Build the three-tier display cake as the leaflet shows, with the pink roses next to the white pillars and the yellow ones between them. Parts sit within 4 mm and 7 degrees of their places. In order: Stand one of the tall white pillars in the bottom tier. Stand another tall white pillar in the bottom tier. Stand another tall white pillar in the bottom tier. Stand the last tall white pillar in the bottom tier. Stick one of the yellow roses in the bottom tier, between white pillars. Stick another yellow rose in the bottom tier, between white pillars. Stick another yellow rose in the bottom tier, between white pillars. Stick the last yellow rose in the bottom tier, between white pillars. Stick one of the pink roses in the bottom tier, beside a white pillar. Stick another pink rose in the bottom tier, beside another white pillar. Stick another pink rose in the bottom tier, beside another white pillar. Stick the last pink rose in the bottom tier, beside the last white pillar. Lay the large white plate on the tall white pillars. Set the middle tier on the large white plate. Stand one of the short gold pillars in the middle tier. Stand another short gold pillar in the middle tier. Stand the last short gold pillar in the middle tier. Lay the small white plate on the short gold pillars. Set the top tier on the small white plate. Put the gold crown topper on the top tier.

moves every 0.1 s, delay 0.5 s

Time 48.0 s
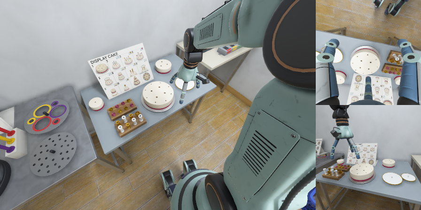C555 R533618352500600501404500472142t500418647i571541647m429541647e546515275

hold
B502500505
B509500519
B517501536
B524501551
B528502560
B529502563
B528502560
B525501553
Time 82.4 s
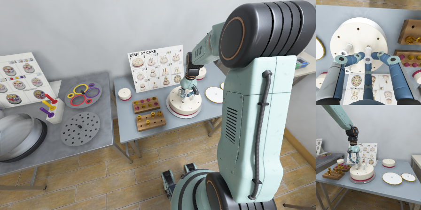C555 R543650369500600500402500519018t500482646i514508646m485508647e546531303

R500504500
hold
hold
R500501500t500506498i494496497m507496497
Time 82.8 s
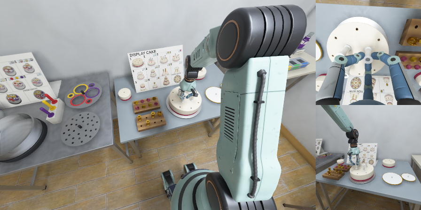C555 R543654369500600500402500519018t500482646i514508646m485508647e546533305

Rt500499500i499500500m501500500
Rt500498500i502501500m498501500
Rt500496500i503502500m496502500
Rt500492500i508505500m492504500
Ri508505500m493504500
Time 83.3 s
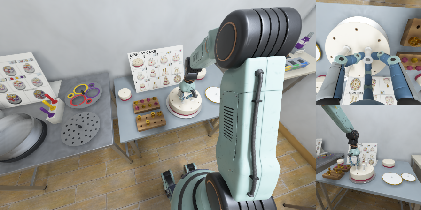C555 R543656369500600500402500519018t500482646i514508646m485508647e546534306

Rt500496500i505503500
Rm499501500
R500496500
R500490500
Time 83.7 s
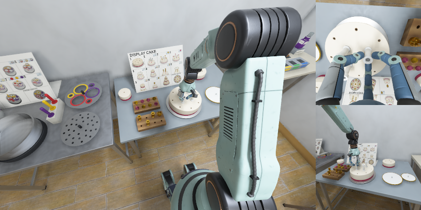C555 R543656369500600500402500519023t500479647i516509646m483510647e546534306

R496483500
R488478501499501500500
R475483503500503500500
R458494504500505500500
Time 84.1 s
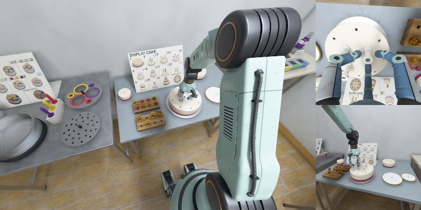C555 R543656369500600500402500519038t500473647i523513647m476513647e546534306

R448504504500506500500
R446510505500506500500
R446513504500505500500
R447515504500505501500
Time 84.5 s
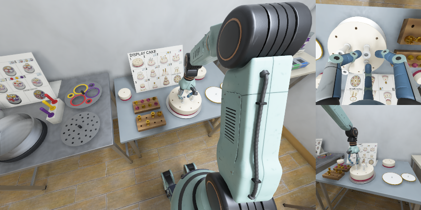C555 R541650369500600500402500519038t500473647i523513647m477513647e545531303

R448516504500506501500
R448517504500506501500
R448518504500505500500
R449518505500505500500
